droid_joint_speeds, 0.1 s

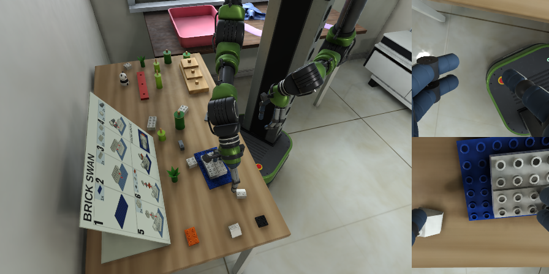R joints -31 35 52 21 -53 145, 618 143 797, 0 -2 -100, -51 -86 2, 110, tips 0 -63 145, 12 64 146, -12 64 146. L joints 0 -21 126 40 -109 65, 346 144 830, 27 -8 -96, -52 -85 -8, 42, tips 0 30 146, 12 -29 147, -12 -29 147. Torso joints 617. Base. Camera 995 325 1464, -53 -38 -76, -61 80 2

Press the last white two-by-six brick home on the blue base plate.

[0.00, 0.04, -0.15, 0.03, 0.10, -0.05, 0.14, 0.000, 0.000, 0.000, 0.000, 0.000, 0.000, 0.000, -0.011, -0.008, 0.00, 0.01, 0.00, 0.00, 0.00, 0.00, 0.66, 0.000, 0.000, 0.000, 0.000, 0.000, 0.000, 0.000, 0.000, 0.000, -0.001, 0.000, 0.000, 0.00]
